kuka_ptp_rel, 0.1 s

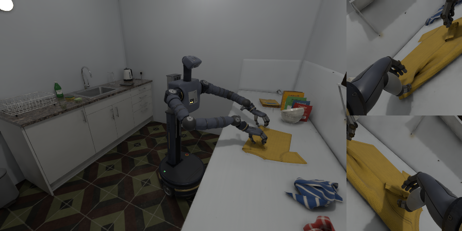R joints 72 28 -79 83 36 -42 47, 704 -35 921, 34 16 -93, 84 39 37, 34, tips 15 22 124, 21 72 125, 4 72 125, -12 72 121, -27 74 109. L joints 56 53 -61 104 31 -49 49, 650 229 922, 37 -6 -93, -91 16 -37, 35, tips 15 -22 124, 21 -72 125, 4 -72 125, -13 -71 122, -28 -74 109. Torso joints 653. Base. Camera 901 -1080 1525, -63 66 -41, 73 68 -1

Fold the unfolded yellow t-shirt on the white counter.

R: PTP_REL {A1 -0.34, A2 -0.24, A3 -0.04, A4 -0.50, A5 -0.30, A6 0.38, A7 0.00}
L: PTP_REL {A1 -0.33, A2 -0.21, A3 -0.05, A4 -0.42, A5 -0.35, A6 0.39, A7 0.05}
L: GRIP(34.7)
